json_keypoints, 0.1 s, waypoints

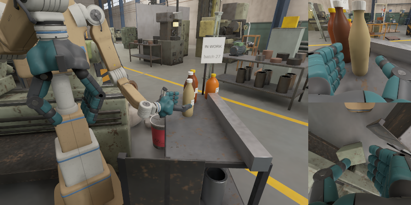R 649 5 340, 0 0 -100, 0 100 0, 50, tips 0 -40 180, 43 36 183, 14 36 183, -14 36 183, -43 36 183. L 372 615 104, -6 99 -13, 100 6 0, 92, tips 0 60 180, 43 -57 183, 14 -57 183, -14 -57 183, -43 -57 183. Camera 1091 -8 539, -78 47 -42, 52 85 -2
{"right": {"points": [648.8, 5.4, 460.3, 648.5, -29.8, 340.3, 648.6, 40.1, 340.2], "thumb": [0.0, -39.8, 180.3], "index": [42.7, 36.0, 183.4], "middle": [14.2, 36.0, 183.4], "ring": [-14.2, 36.0, 183.4], "little": [-42.7, 36.0, 183.4]}, "left": {"points": [378.8, 495.8, 119.4, 427.8, 617.7, 103.4, 316.1, 611.4, 103.9], "thumb": [0.0, 60.3, 180.4], "index": [42.7, -57.4, 183.5], "middle": [14.2, -57.4, 183.5], "ring": [-14.2, -57.4, 183.5], "little": [-42.7, -57.4, 183.5]}}

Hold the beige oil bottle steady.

{"right": {"points": [649.2, 5.6, 460.1, 649.0, -29.9, 340.2, 649.1, 40.8, 340.1], "thumb": [0.0, -39.6, 180.4], "index": [42.7, 36.2, 183.4], "middle": [14.2, 36.2, 183.4], "ring": [-14.2, 36.2, 183.4], "little": [-42.7, 36.2, 183.4]}, "left": {"points": [377.1, 530.7, 114.8, 423.8, 652.4, 98.5, 316.9, 646.4, 99.1], "thumb": [0.0, 57.3, 180.4], "index": [42.7, -54.5, 183.5], "middle": [14.2, -54.5, 183.5], "ring": [-14.2, -54.5, 183.5], "little": [-42.7, -54.5, 183.5]}}
